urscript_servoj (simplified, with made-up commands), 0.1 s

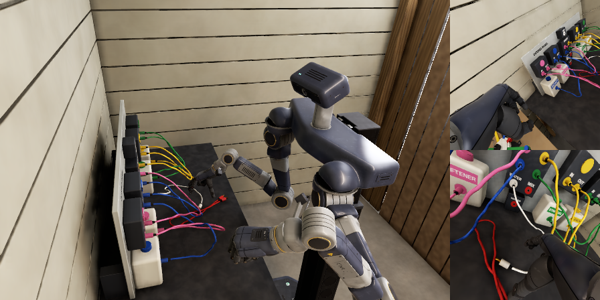R joints 66 -8 -32 122 9 -77 -6, 391 -326 60, 11 12 -99, 90 -43 4, 96, tips 15 -10 124, 23 103 125, 6 105 125, -10 40 66, -21 40 59. L joints 82 76 -39 100 103 -95 -5, 406 343 386, 12 -25 -96, -88 43 -22, 12, tips 15 -28 124, 16 -66 125, 6 -44 75, -10 -40 66, -21 -39 59. Torso joints 606. Base. Camera 598 864 1014, -22 -83 -51, -97 24 2
right: servoj([1.1515, -0.1375, -0.5640, 2.1305, 0.1647, -1.3489, -0.0968])
right: rq_move(0)
right: set_thumb([0.015, -0.010, 0.124])
right: set_index([0.023, 0.103, 0.125])
right: set_middle([0.006, 0.105, 0.125])
right: set_ring([-0.010, 0.040, 0.066])
right: set_little([-0.021, 0.040, 0.059])
left: servoj([1.4237, 1.3317, -0.6730, 1.7404, 1.7943, -1.6606, -0.0905])
left: rq_move(222)
left: set_thumb([0.015, -0.028, 0.124])
left: set_index([0.016, -0.066, 0.125])
left: set_middle([0.006, -0.044, 0.075])
left: set_ring([-0.010, -0.040, 0.066])
left: set_little([-0.021, -0.039, 0.059])
set_torso([0.606])
set_base([0.000, 0.000, 0.0000])

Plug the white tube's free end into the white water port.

right: servoj([1.1482, -0.1451, -0.5650, 2.1274, 0.1592, -1.3393, -0.0968])
right: rq_move(10)
right: set_thumb([0.015, -0.007, 0.124])
right: set_index([0.023, 0.099, 0.126])
right: set_middle([0.006, 0.103, 0.125])
right: set_ring([-0.010, 0.040, 0.065])
right: set_little([-0.021, 0.039, 0.060])
left: set_index([0.015, -0.066, 0.125])
set_base([0.000, 0.000, -0.0003])
